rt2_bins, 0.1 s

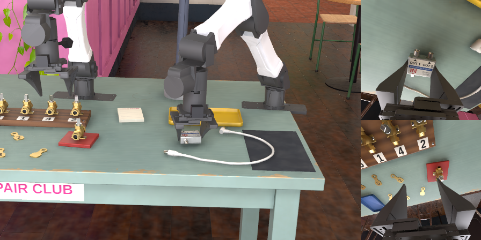R 399 -291 919, 5 6 -100, -2 100 6, 75. L 402 61 820, -1 -1 -100, -23 97 -1, 54. Camera 1857 145 1390, -94 -7 -34, -9 100 3

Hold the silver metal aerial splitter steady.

0 128 128 128 128 128 128 0 129 127 128 127 127 158 104
